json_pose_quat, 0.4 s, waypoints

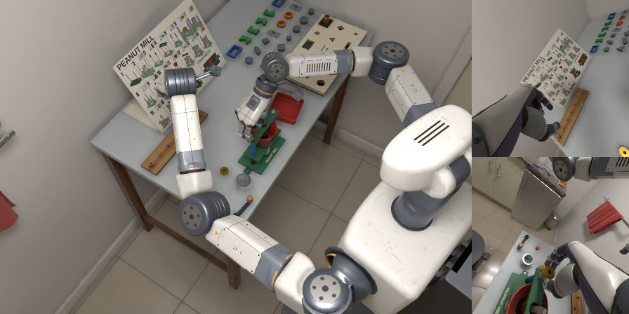R 551 -80 195, 0 0 -100, -3 100 0, 22, tips 14 28 124, 24 65 125, 5 66 125, -10 43 56, -22 42 51. L 729 43 302, 0 0 -100, -94 33 0, 16, tips 15 -25 125, 15 -69 126, 6 -43 74, -10 -40 66, -21 -39 59. Base. Camera 45 480 1268, 38 -36 -85, -71 -70 -2
{"right": {"position": [0.551, -0.080, 0.195], "rotation": [0.002, 0.013, -1.000, -0.002], "gripper": 0.022, "thumb": [0.014, 0.028, 0.124], "index": [0.024, 0.065, 0.125], "middle": [0.005, 0.066, 0.125], "ring": [-0.010, 0.043, 0.056], "little": [-0.022, 0.042, 0.051]}, "left": {"position": [0.729, 0.043, 0.302], "rotation": [0.002, 0.577, -0.816, -0.001], "gripper": 0.016, "thumb": [0.015, -0.025, 0.125], "index": [0.015, -0.069, 0.126], "middle": [0.006, -0.043, 0.074], "ring": [-0.010, -0.040, 0.066], "little": [-0.021, -0.039, 0.059]}, "base": [0.000, 0.000, 0.000]}

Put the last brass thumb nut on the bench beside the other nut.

{"right": {"position": [0.568, -0.038, 0.204], "rotation": [0.000, -0.093, -0.996, -0.001], "gripper": 0.008, "thumb": [0.015, 0.046, 0.119], "index": [0.023, 0.057, 0.123], "middle": [0.006, 0.056, 0.121], "ring": [-0.011, 0.042, 0.057], "little": [-0.022, 0.041, 0.050]}, "left": {"rotation": [0.001, 0.578, -0.816, -0.001], "gripper": 0.015, "index": [0.015, -0.068, 0.125], "middle": [0.006, -0.044, 0.074], "ring": [-0.010, -0.041, 0.065]}}
